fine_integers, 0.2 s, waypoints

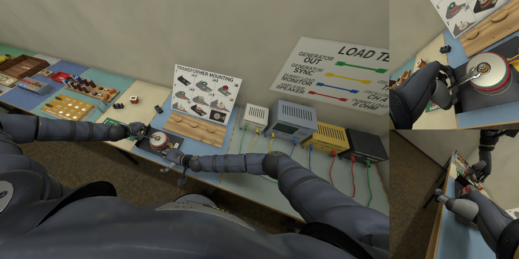R 340 190 0, 11 30 -95, 30 90 32, 32, tips 86 61 87, 21 107 124, 3 109 124, -13 107 121, -29 103 103. L 443 372 67, 0 0 -100, -100 4 0, 3, tips 19 -33 107, 20 -57 109, 7 -45 63, -10 -43 56, -22 -42 51. Base. Head 10 57. Camera 118 11 731, 53 9 -84, 17 -99 0
33955,19050,50,4938,30060,4948,3222,8561,6115,8737,2106,10744,12353,344,10931,12443,-1283,10665,12135,-2902,10296,10279,44264,37226,6712,21725,-22664,6,303,1889,-3291,10725,1966,-5652,10858,671,-4536,6270,-1027,-4290,5610,-2200,-4190,5120,0,0,0,1686,10036

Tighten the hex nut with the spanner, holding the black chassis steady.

33962,18924,-289,4997,30140,4718,3048,8550,6117,8746,2105,10592,12405,420,10531,12551,-1289,10667,12132,-2816,10434,10224,44465,36524,6536,21344,-22869,-103,49,1971,-4120,10294,2038,-4907,10415,674,-4459,6321,-1058,-4242,5560,-2134,-4106,5081,1,3,-1,1682,10023
